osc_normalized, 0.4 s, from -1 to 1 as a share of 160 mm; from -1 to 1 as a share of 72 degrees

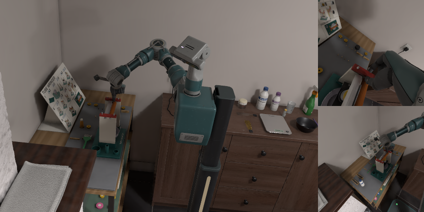R 445 -341 248, 2 -4 -100, -2 -100 4, 4, tips 15 34 124, 16 60 126, 7 45 63, -10 43 56, -22 42 51. Base. Camera 209 1233 1194, -1 -85 -52, -99 -5 10

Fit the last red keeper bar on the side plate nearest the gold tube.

[0.000, 0.000, 0.000, 0.000, 0.000, 0.000, 0.84, -0.007, -0.065, 0.014, -0.006, 0.061, 0.014, 0.000, 0.000, 0.000, 0.000, 0.000, 0.000, 0.000, 0.000, 0.000, 0.000, 0.000, 0.000]
